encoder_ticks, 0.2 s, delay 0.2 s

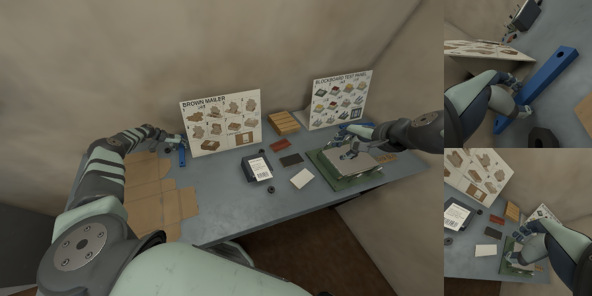R joints 157 50 44 120 56 -9 -33, 474 -234 346, -1 0 -100, 98 18 -1, 33, tips 13 16 105, 20 62 105, 5 62 106, -8 34 55. L joints 76 50 49 42 -10 -58 -104, 549 400 18, 10 -16 -98, -47 86 -19, 42, tips 12 -12 105, 20 -67 105, 5 -67 105, -8 -34 56. Torso joints 820. Base. Head 17 53. Camera 125 22 696, 58 18 -80, 29 -96 0
3832,2613,2549,3410,2690,1941,1667,33,13,16,105,20,62,105,5,62,106,-8,34,55,2916,2616,2611,2521,1933,1393,859,42,12,-12,105,20,-67,105,5,-67,105,-8,-34,56,820,0,0,2048,2242,2647

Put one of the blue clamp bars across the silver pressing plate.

3831,2613,2549,3408,2690,1941,1667,34,13,16,105,20,62,105,5,62,106,-8,34,55,2914,2615,2612,2521,1932,1394,859,24,12,-23,105,20,-57,105,5,-57,105,-8,-34,55,820,0,0,2048,2241,2647
